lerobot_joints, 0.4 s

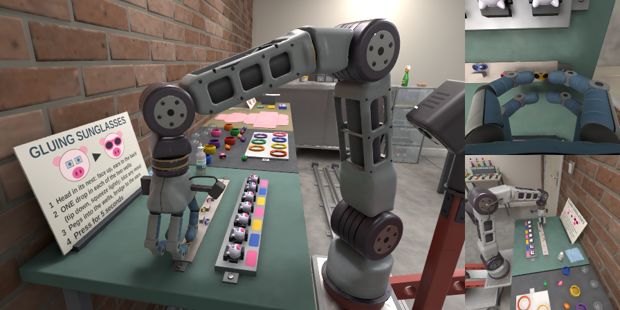R joints -33 9 100 0 71 -57, 693 258 12, -1 0 -100, 0 100 0, 19, tips 18 -19 130, 18 16 130, -18 13 128, -18 -14 128. Torso joints 60. Camera 522 652 332, 17 -93 -32, -98 -18 1
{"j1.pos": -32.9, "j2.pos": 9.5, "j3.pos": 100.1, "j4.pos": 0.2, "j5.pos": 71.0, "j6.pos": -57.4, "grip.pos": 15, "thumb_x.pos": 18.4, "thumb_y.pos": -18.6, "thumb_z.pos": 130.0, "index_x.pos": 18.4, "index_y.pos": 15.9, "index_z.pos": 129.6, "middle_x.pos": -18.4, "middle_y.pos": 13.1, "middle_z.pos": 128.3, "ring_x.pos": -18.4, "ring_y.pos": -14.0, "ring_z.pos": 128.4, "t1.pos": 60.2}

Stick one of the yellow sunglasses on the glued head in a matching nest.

{"j1.pos": -29.3, "j2.pos": 2.9, "j3.pos": 104.5, "j4.pos": -0.1, "j5.pos": 72.5, "j6.pos": -61.7, "grip.pos": 2, "thumb_x.pos": 18.4, "thumb_y.pos": -14.1, "thumb_z.pos": 128.5, "index_x.pos": 18.4, "index_y.pos": 9.9, "index_z.pos": 128.3, "middle_x.pos": -18.4, "middle_y.pos": 11.4, "middle_z.pos": 127.7, "ring_x.pos": -18.4, "ring_y.pos": -11.5, "ring_z.pos": 128.5, "t1.pos": 60.2}
